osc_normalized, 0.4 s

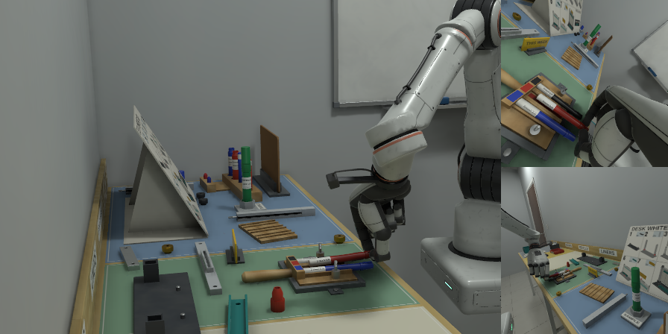R 378 227 24, -12 -1 -99, 8 -100 0, 0, tips 25 50 154, 26 79 156, 9 64 89, -15 61 79, -31 60 72. Base. Camera 683 1458 483, -5 -98 -21, -100 6 -3

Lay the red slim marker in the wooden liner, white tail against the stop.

[0.000, 0.001, -0.047, 0.000, 0.000, 0.000, 1.00, 0.000, 0.000, 0.000, 0.000, 0.000, 0.000, 0.000, 0.000, 0.000, 0.000, 0.000, 0.000, 0.000, 0.000, 0.000, 0.000, 0.000, 0.000]
